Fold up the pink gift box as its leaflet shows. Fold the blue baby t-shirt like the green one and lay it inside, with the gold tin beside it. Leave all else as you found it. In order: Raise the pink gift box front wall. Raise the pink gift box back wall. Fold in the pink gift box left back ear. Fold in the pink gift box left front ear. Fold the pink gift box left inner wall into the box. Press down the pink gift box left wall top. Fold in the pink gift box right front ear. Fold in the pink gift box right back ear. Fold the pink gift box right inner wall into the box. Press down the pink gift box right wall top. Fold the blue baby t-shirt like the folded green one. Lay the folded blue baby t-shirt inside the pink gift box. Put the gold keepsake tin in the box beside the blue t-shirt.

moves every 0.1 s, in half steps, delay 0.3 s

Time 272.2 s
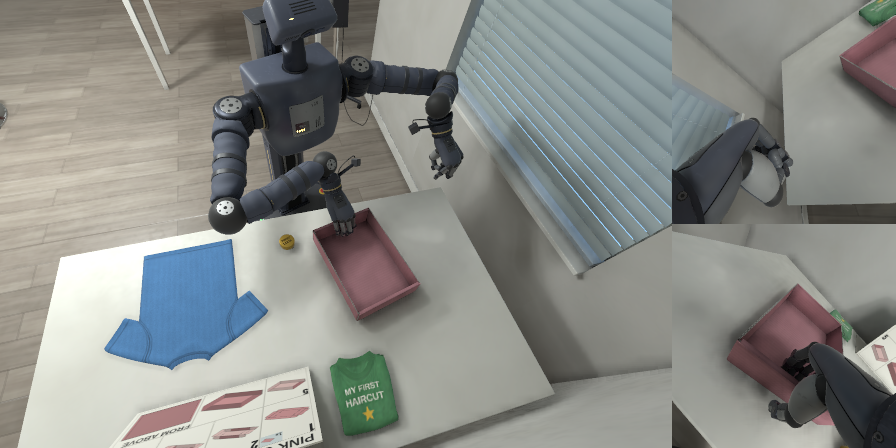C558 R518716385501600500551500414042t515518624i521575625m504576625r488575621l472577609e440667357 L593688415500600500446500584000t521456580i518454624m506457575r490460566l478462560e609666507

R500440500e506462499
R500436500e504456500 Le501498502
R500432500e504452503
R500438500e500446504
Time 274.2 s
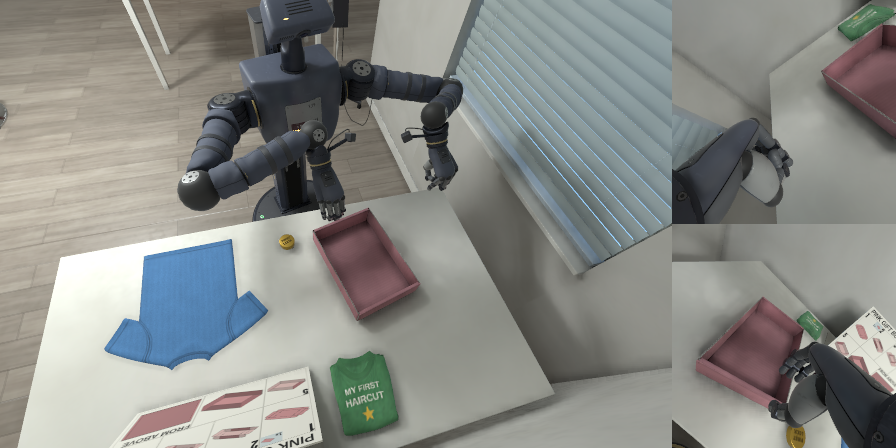C558 R507688381501600500541500409042t515518624i521575625m504576625r488575621l472577609e428647361 L584688401500600500455500589000t521456580i518454624m506457575r490460566l478462560e611665493

B500500441
R497500499 L497498499 B500500437
B500500433
B500500429
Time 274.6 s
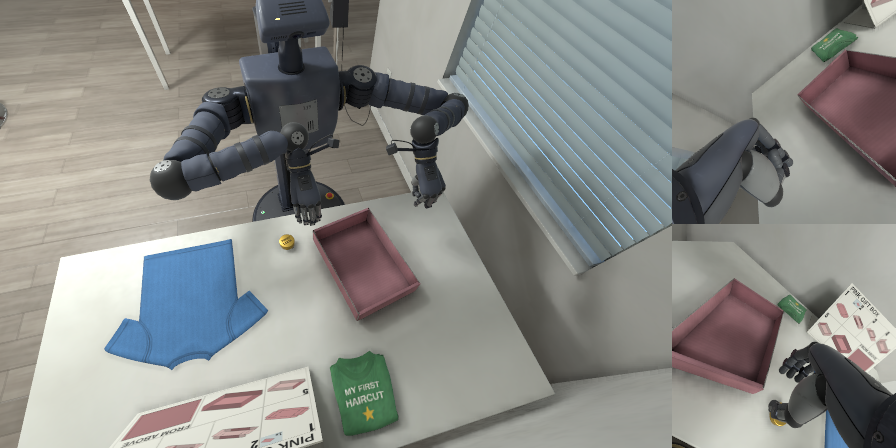C558 R493688377501600500529500404042t515518624i521575625m504576625r488575621l472577609e411647369 L572688387500600500467500595000t521456580i518454624m506457575r490460566l478462560e610665472

B499500426
B499500423
B500500420
B500500417
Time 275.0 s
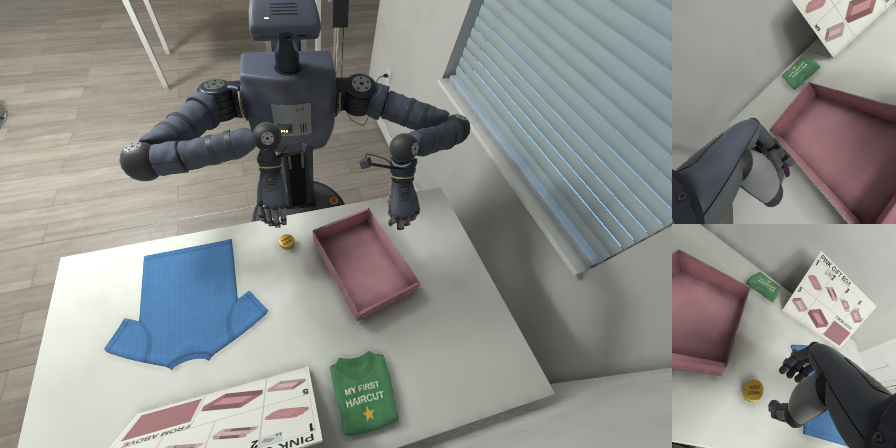C558 R467688374501600500506500400042t515518624i521575625m504576625r488575621l472577609e389647383 L548688366500600500490500599000t521456580i518454624m506457575r490460566l478462560e605665444

B500500416
R498500501500502500500 L498500501 B500500415
R499498503 B500500414
B500500412
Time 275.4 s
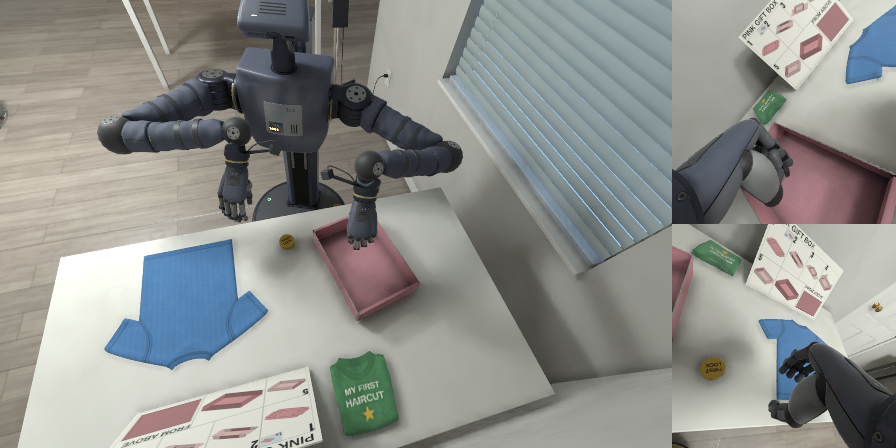C558 R441688378501600500482500402042t515518624i521575625m504576625r488575621l472577609e367647405 L517688351500600500514500599000t521456580i518454624m506457575r490460566l478462560e592665414

B500500412
B500500413
B500500413
B500500414
